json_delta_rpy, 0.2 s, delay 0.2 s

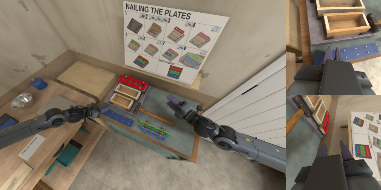R 520 -106 231, 70 67 -26, 18 18 97, 45. L 485 319 71, 57 -42 -71, -59 -81 0, 14. Base. Head 8 58. Camera 228 10 728, 53 7 -85, 14 -99 0

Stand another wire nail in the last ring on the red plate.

{"left": {"position": {"x": 0.8, "y": 0.1, "z": -9.7}, "rotation": {"roll": 0.2, "pitch": 0.0, "yaw": 0.0}}}
